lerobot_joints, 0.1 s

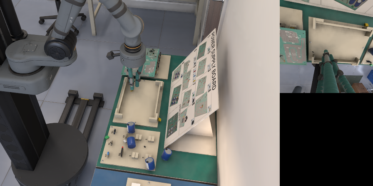R joints -5 0 16 129 -10 40 -55, 490 40 846, 0 0 -100, 76 -64 0, 16. Torso joints 670. Base. Camera 655 -861 1775, -10 67 -73, 99 15 0
{"j1.pos": -5.3, "j2.pos": 0.2, "j3.pos": 16.2, "j4.pos": 129.1, "j5.pos": -10.3, "j6.pos": 40.3, "j7.pos": -55.1, "grip.pos": 13, "t1.pos": 670.0, "forward.pos": 0.0, "left.pos": 0.0, "turn_left.pos": 0.0}

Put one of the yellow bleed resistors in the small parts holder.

{"j1.pos": -4.4, "j2.pos": -1.3, "j3.pos": 16.6, "j4.pos": 129.6, "j5.pos": -10.1, "j6.pos": 39.3, "j7.pos": -60.3, "grip.pos": 13, "t1.pos": 670.0, "forward.pos": 0.0, "left.pos": -0.3, "turn_left.pos": 0.0}
